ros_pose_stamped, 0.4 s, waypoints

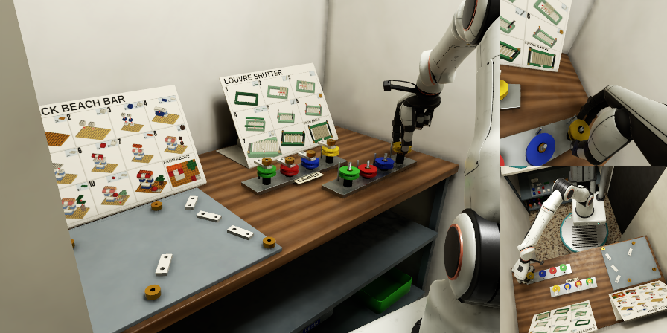R 630 -452 901, 1 -1 -100, 80 -60 2, 45, tips 22 32 177, 35 99 178, 9 99 178, -14 61 80, -31 60 72. Base. Camera -155 471 1330, 81 -41 -41, -45 -89 -1
pose: {position: {x: 0.6297, y: -0.4521, z: 0.9007}, orientation: {x: 0.894, y: 0.449, z: 0.004, w: 0.007}}
gripper: {position: 0.0455}
thumb: {thumb_x: 0.0219, thumb_y: 0.0321, thumb_z: 0.1768}
index: {index_x: 0.0347, index_y: 0.0990, index_z: 0.1783}
middle: {middle_x: 0.0090, middle_y: 0.0987, middle_z: 0.1776}
ring: {ring_x: -0.0142, ring_y: 0.0607, ring_z: 0.0796}
little: {little_x: -0.0312, little_y: 0.0599, little_z: 0.0724}
base: {forward: 0.0000, left: 0.0000, turn_left: 0.000}

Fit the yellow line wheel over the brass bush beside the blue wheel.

pose: {position: {x: 0.6297, y: -0.4521, z: 0.8907}, orientation: {x: 0.894, y: 0.449, z: 0.002, w: 0.011}}
gripper: {position: 0.0308}
thumb: {thumb_x: 0.0234, thumb_y: 0.0463, thumb_z: 0.1737}
index: {index_x: 0.0331, index_y: 0.0914, index_z: 0.1761}
middle: {middle_x: 0.0090, middle_y: 0.0934, middle_z: 0.1760}
ring: {ring_x: -0.0147, ring_y: 0.0604, ring_z: 0.0797}
little: {little_x: -0.0307, little_y: 0.0598, little_z: 0.0725}
base: {forward: -0.0001, left: -0.0002, turn_left: 0.000}
